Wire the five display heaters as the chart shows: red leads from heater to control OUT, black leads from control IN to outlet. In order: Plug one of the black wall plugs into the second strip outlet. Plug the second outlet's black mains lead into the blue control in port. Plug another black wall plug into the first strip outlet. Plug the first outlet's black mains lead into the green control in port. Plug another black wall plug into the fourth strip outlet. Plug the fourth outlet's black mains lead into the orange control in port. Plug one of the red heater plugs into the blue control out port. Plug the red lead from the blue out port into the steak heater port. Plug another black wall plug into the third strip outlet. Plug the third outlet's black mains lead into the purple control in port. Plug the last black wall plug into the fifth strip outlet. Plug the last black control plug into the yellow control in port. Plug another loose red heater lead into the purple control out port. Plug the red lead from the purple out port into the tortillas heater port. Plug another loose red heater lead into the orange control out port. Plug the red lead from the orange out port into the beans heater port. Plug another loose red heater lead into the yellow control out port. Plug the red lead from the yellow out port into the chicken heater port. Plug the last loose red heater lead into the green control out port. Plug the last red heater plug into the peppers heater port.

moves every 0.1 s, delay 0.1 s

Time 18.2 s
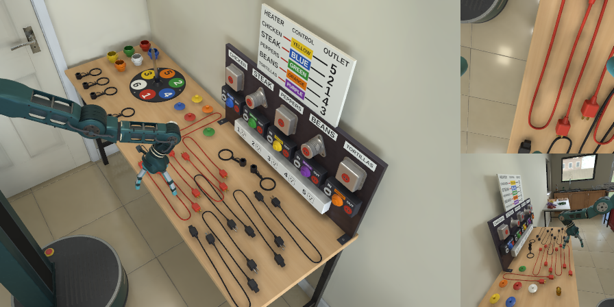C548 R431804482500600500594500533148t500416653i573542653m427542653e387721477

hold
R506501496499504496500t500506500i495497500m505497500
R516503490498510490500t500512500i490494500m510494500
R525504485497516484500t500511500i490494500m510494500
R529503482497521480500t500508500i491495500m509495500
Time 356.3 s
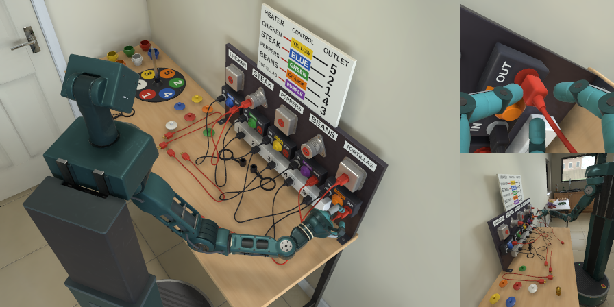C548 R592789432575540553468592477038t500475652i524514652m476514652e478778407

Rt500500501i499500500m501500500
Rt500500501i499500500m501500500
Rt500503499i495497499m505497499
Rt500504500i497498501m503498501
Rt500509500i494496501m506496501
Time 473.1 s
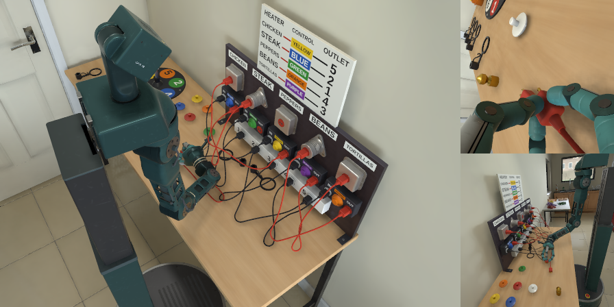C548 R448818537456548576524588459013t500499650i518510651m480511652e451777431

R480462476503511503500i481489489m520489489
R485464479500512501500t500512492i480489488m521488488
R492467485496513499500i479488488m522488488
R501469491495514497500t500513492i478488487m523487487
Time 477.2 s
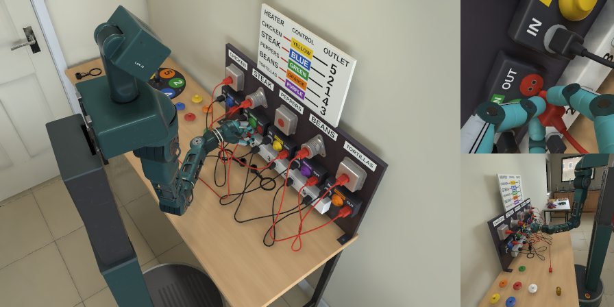C548 R522786534577543547463590478012t500501649i517510651m481511651e453777439

R507499505
R506500504
R506500504
R507500505
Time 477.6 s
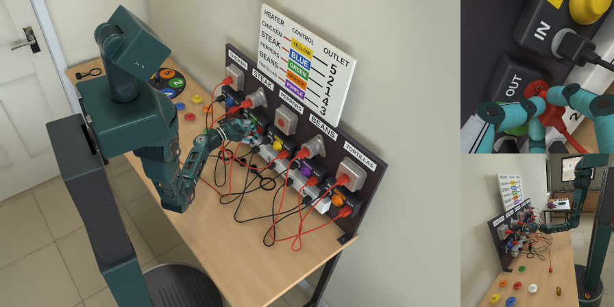C548 R525785536576544547463590477013t500502648i517510651m481511651e454776442

R508500505
R507501504t500511492i473485482m528484482
Ri473485482
Ri473485482m528485482
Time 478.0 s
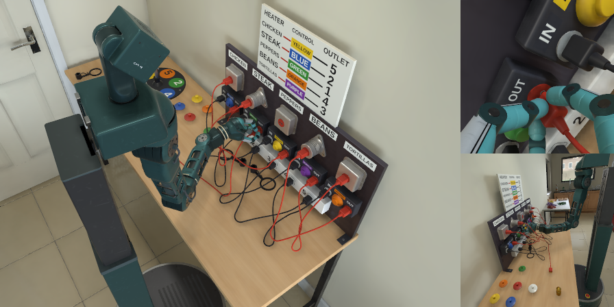C548 R526785537576544547463590476014t500504648i517510651m481511651e455776444

Ri472485482m528485482
hold
hold
R501501501t500510493i475487484m526486485
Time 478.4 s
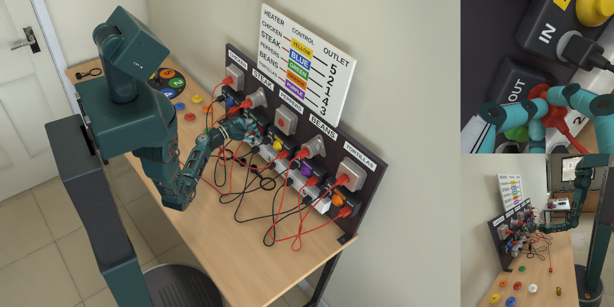C548 R526785537576544547463590476014t500504648i517510651m481511651e455776444

R500500501t500505497i488494494m512493494
Rt500500499i499500500m501500500
Rt500499500i501500500m499500500
Rt500498500i501500500m499501500
Rt500498500i501501500m499501500
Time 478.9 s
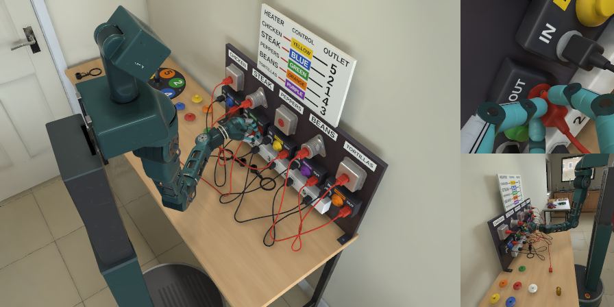C548 R526785537576544547463590477016t500502648i519511652m479512652e455776443

Rt500496500i502501500m497502500
Rt500482502i509505500m491505500
Rt500476503i511506500m491505500
Rt500480503i507504500m494503500
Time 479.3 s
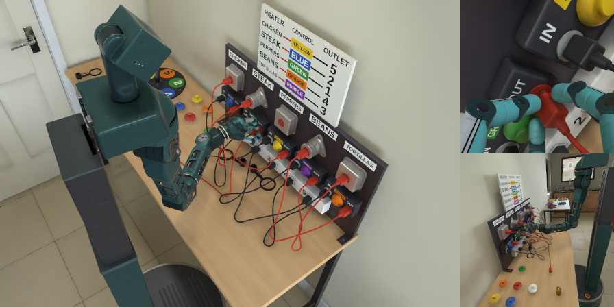C548 R526785537576544547463590477035t500485650i526515652m472516652e455776444

Rt500489502i502501500m499501500
Ri498499501m502499501
Rt500498501i497498501m503498501
Rt500498501i496498500m504498500
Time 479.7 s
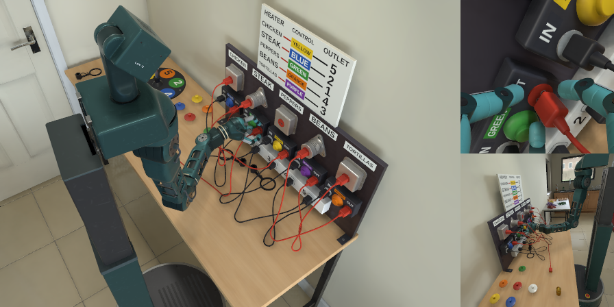C548 R526785537576544547463590477044t500475652i528516652m471517652e455776443

R500500500t500497501i496498500m504498500
Rt500497501i497498500m504498500
Rt500497501m503498500
R499501499t500497501
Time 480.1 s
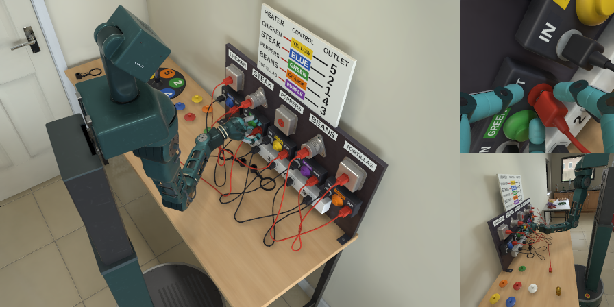C548 R526785537576544547463590477037t500475652i524514653m476514653e455776443

R494503496501498499500
R488506491502496498500t500498501
R484508488502495497500t500501500
R485508489502496496500t500503500i498499500m502499500
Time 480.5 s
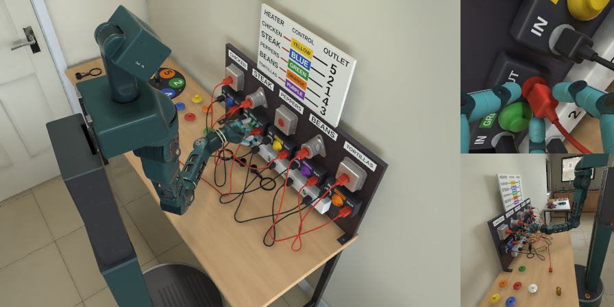C548 R523787535575542551465591477038t500472653i523514653m477513652e453776440

R491505494t500505498i495497498m505497498
Rt500502500i498499500m501499500
hold
Rt500501501i499500501m501500501
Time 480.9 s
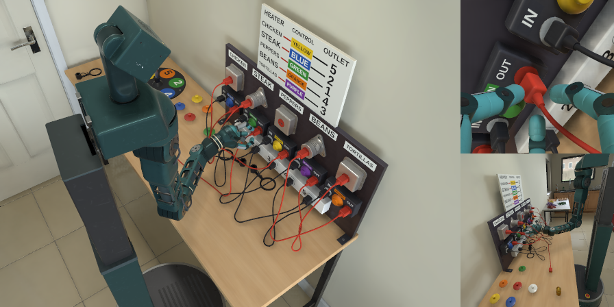C548 R520789533575539553468592477031t500476652i521512652m479512652e451777435

R501500500t500507500i494496500m506496500
Rt500504500i497499500m503498500
Rt500505498i494496498m506497498
Rt500503500i498499500m502499500
